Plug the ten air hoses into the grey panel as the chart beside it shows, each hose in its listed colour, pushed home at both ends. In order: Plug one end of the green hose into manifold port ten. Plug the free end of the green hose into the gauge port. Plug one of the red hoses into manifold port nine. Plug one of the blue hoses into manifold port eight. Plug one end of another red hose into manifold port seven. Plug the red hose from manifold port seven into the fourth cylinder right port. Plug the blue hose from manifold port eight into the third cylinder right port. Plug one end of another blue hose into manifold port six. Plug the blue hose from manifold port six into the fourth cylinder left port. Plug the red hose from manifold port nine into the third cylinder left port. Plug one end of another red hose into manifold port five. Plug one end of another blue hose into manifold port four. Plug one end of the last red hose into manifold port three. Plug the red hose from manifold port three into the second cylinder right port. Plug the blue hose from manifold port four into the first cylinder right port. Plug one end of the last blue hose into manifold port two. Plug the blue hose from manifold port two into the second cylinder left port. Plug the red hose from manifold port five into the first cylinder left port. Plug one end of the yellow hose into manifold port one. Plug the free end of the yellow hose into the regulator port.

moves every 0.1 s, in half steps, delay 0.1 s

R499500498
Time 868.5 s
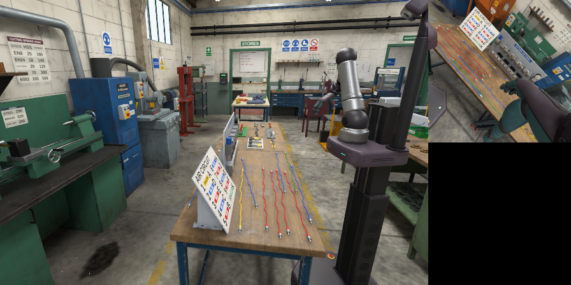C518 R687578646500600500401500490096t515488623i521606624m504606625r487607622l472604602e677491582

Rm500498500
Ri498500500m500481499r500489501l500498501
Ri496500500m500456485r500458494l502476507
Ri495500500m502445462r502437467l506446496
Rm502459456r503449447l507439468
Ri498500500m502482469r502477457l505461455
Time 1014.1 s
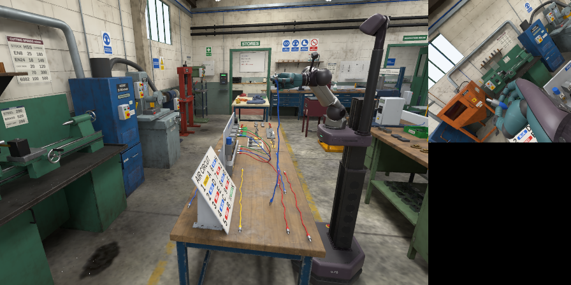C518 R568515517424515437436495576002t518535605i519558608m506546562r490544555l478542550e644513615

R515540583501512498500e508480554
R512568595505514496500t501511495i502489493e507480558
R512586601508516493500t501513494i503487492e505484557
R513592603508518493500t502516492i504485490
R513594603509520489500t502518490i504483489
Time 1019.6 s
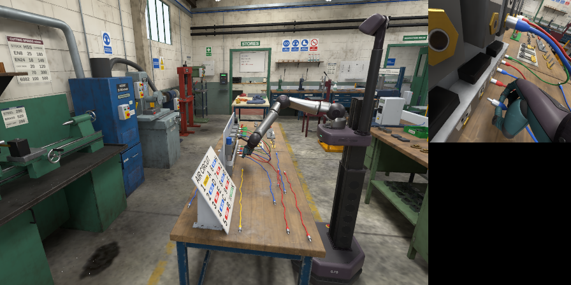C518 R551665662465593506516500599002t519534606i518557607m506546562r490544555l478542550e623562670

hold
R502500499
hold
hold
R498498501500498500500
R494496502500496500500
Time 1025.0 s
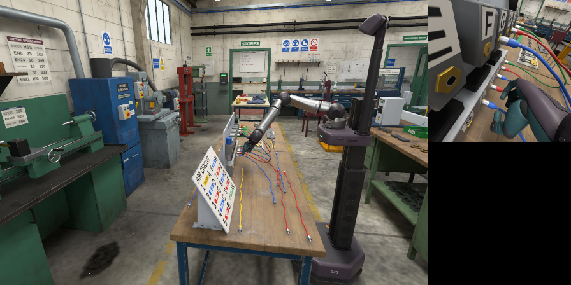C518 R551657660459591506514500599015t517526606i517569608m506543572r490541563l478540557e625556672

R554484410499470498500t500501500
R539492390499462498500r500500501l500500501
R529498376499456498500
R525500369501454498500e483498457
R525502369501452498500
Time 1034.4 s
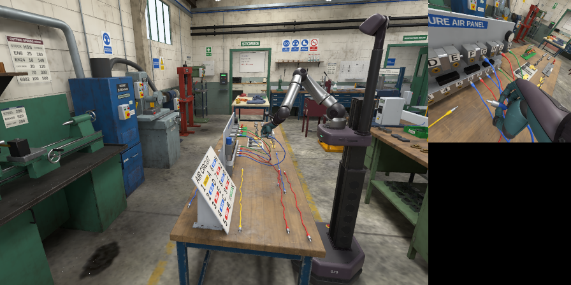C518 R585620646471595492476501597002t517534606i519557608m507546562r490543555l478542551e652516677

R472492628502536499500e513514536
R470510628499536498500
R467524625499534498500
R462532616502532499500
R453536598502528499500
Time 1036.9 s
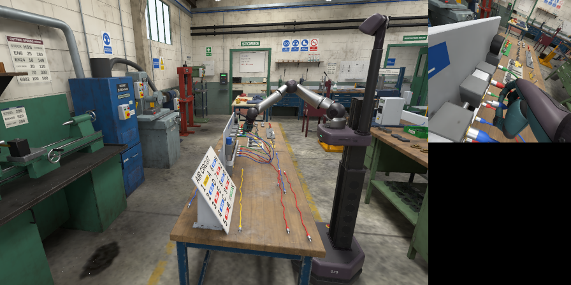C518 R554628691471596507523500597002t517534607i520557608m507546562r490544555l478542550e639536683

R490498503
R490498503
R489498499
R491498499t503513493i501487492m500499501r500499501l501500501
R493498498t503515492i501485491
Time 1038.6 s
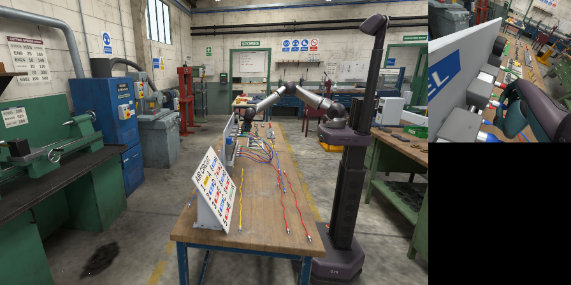C518 R551628691471595508526500597001t516535606i518557608m507545563r490543556l478542551e637539682

R484496501500498500500t505526482
R479496500
R475496499
R473494500
R472494498
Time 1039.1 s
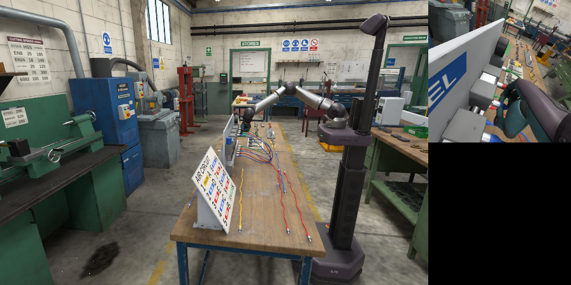C518 R550628691472596508526500597000t515536606i518557608m507545563r490543556l478542551e635540681

hold
hold
hold
R489496497
R498496499
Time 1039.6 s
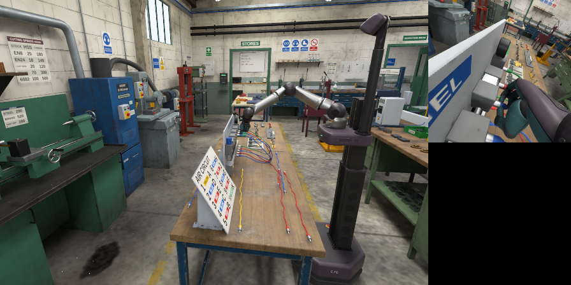C518 R549628691472596508526500597000t515536606i518558608m507545563r490543556l478542551e635541680

R506498498e510498512
R512498498e509496510
hold
hold
Rt504522485i505478484m500501499r499501499
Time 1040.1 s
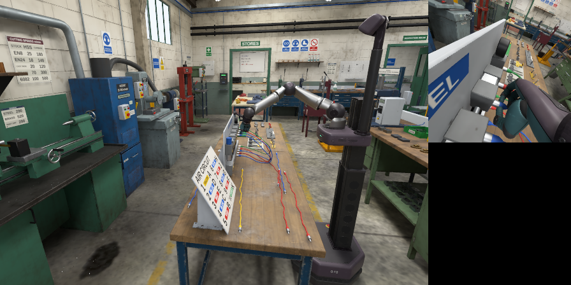C518 R549628691471595507525500597000t517536606i518557608m507545563r490543556l478542551e636540682

Rt503521486i505479485
Rt503523484i505477483
Rt504526481i506475480
R506498498t502514492i503486492
R502498499t500499500i500499500
Rt500498500i500502500
Rt500496501i500504500
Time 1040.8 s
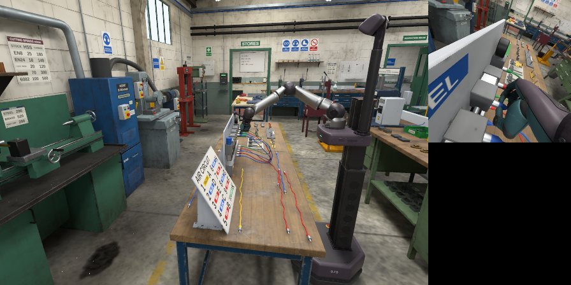C518 R549627691471595507525500597003t517534607i518558609m507546562r489544556l478542551e636540682

R502496501t500490499i499510499m500499503r500499502l500499501
R504490501t500490500i499511499m500499506r500499503l501498505
R512480498t500496499i499507499r500498506l500499503
R526470496i499501500m500500506r500499503l501498506
R543462491i500498500m500500506r501497504
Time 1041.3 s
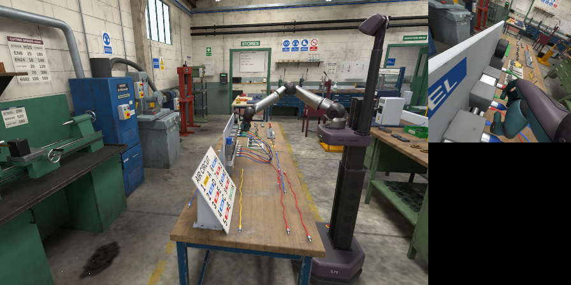C518 R550626691471595507525500597017t517525606i517569608m507545567r490542560l478541554e637539682

R562456485500498500500t500501500r500499504
R573458471500492500500m500499504r500499505l500500502
R575468452500484500500r500500502
R569480433500474500500r500500502
R557492414500466500500
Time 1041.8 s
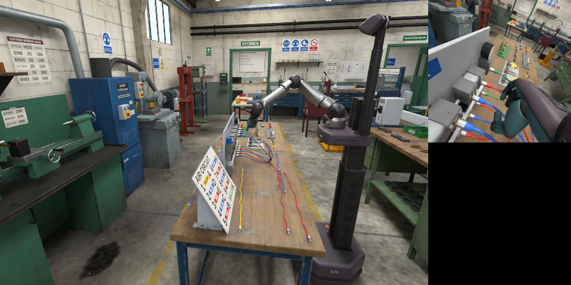C518 R563618686470595506520500598014t517526606i517567608m507543574r490540565l478539559e646528683

R547500400500458500500e525468492
R541508393500454500500
R538512390499452502500
R538516390499454502500
R537522388499454502500
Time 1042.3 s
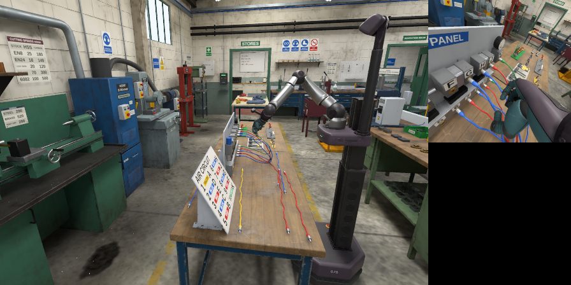C518 R572619664469595497489500599014t517526606i517567608m507543574r490540566l478539559e651520681

R537530388500452500500
R537538388500452500500e478510488
R537546388498452501500
R538552390498452501500
R538554390498452501500
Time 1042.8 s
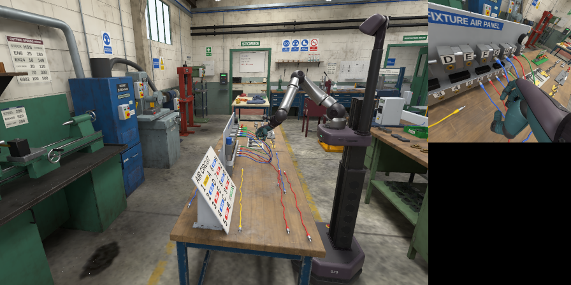C518 R579626641471595486457500590014t517526606i517567608m507543574r490540566l478539559e648520678

R538556390499452502500
R537556388499454502500e447546477
R536556391499454502500e444552475
R536556391498454501500e445554471
R536556391498452501500e445554464
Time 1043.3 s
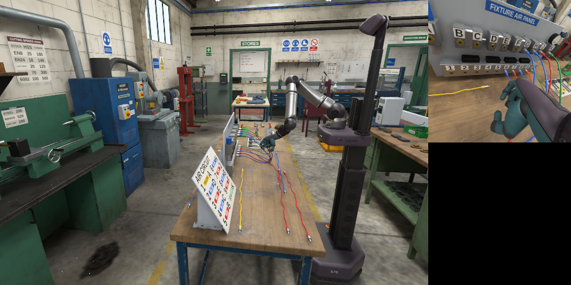C518 R586638617477595477429500571014t517526606i517567608m507543574r490540566l478539559e638528673

R536556391498452501500e448556459
R535554389498452501500e449560457
R535556389498452501500
R534556393498454501500
R533560402498458501500
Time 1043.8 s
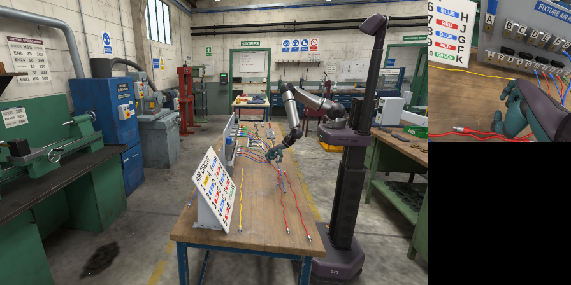C518 R593649596485594470411500545014t517526606i517567608m507543574r490540566l478539559e627540664

R528564420498466501500
R522570441498474501500
R514574464498484501500e474576477
R509572483e479572487
R505562494e486566494
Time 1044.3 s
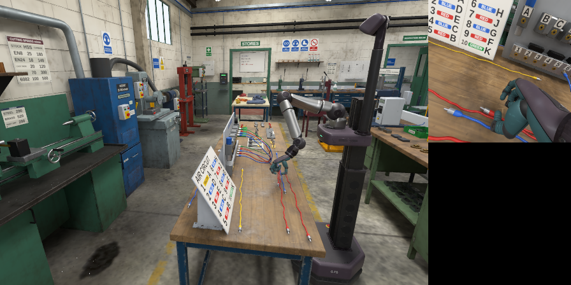C518 R598665579493594467402500522014t517526606i517567608m507543574r490540566l478539559e619554654

R504546499e491548497
R502528501e494528495
R502514501
hold
hold
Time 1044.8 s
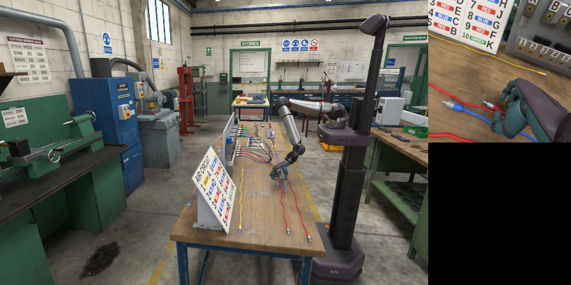C518 R599673579493594466402500522014t517526606i517567608m507543574r490540566l478539559e617563653

hold
R502502499t500502500
R501508496500504500500t501504499i501496498m500500499r500500499
R501518491500506500500t500503500i500497500m499500500r500500499
R501522489500508500500t501505498i501494498m500500499l501500499
R501522491t500500501i500500501m500500501r500500501l501500500
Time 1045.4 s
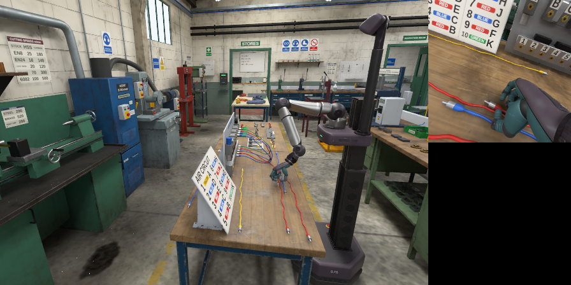C518 R598675577492594467403500524009t517529606i518565607m506543574r490540566l478539559e617565652

R499516496t500503499i500496499m500500499r500500499l500500499
R494508502t500498501i500502501m500500501r500500501l500500501
R485502507
R480500508r500500501
R478500509
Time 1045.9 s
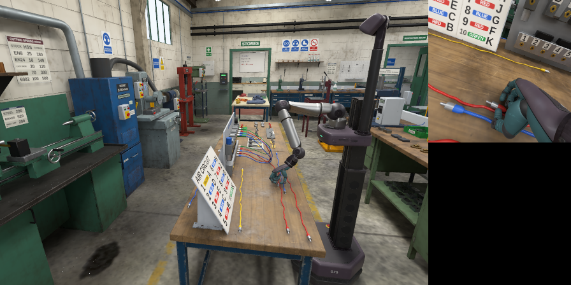C518 R597678577492594467403500526009t518530606i518564607m506543574r490540566l479539560e616568650

R485510507
R493518504
hold
R502510501
hold
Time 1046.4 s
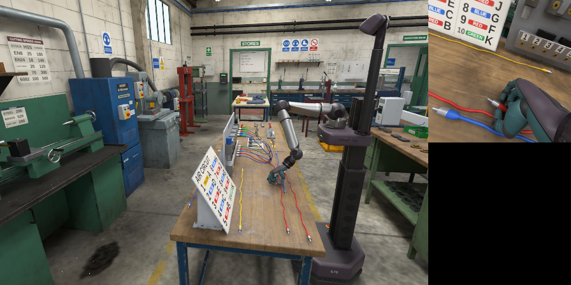C518 R594680578492594467403501525009t518530606i518565607m506543575r490540566l479539560e616569650

hold
hold
Rt499504501i500495500
hold
Rt499499501
Ri500495500
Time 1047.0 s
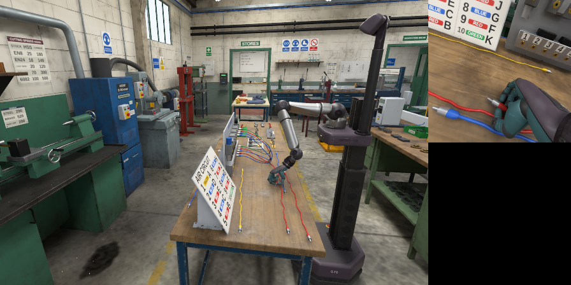C518 R594680578492594466403501525006t518531606i518560608m506543575r490540566l479539560e616569650

hold
R501504502i500495500
Ri500495500
Rt500504499i501497498m500500499r500500499
Rt500513496i502490494m500500497r500500497l500500498
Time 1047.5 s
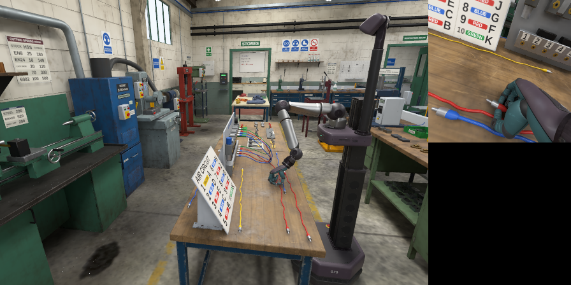C518 R594680578492594467403501525005t518529606i519556608m507543575r490540566l479539560e616568650

Rt502520491i504484488l501500497
Rt501521489i504481487m500500497r500500497
Rm500500497r500500497l501501497
Rt501520489m500500497r500500497
Ri504479486m500500497r500500497l500500498
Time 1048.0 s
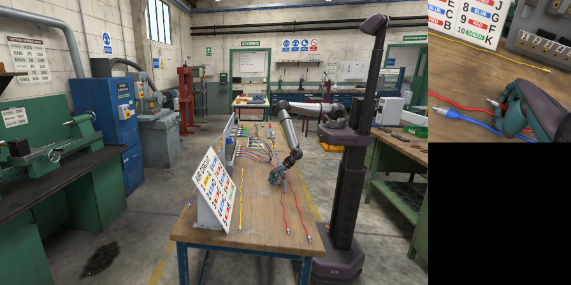C518 R594680578492594467403501525001t519534606i519556608m507543570r490540562l479540556e616569650

Rt501520488m500500497r500500497l500500498
hold
Rt501521488m500500497r500501497l500501498
hold
hold
